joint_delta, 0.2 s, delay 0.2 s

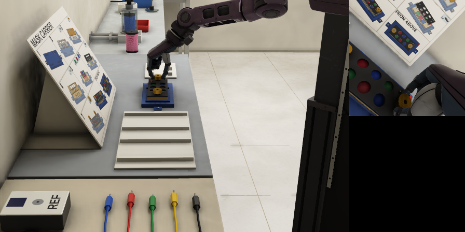R joints -49 24 65 73 78 -43 -38, 7 -615 47, 0 0 -100, 71 -71 0, 11, tips 14 23 105, 13 56 105, 6 37 59, -8 35 53, -18 34 47. Torso joints 832. Base. Camera 1046 426 522, -67 -63 -38, -69 73 1

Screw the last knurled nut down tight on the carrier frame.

R499500500500499500501506t491496500i506503500m500500500r500500500l501500499 B500500500
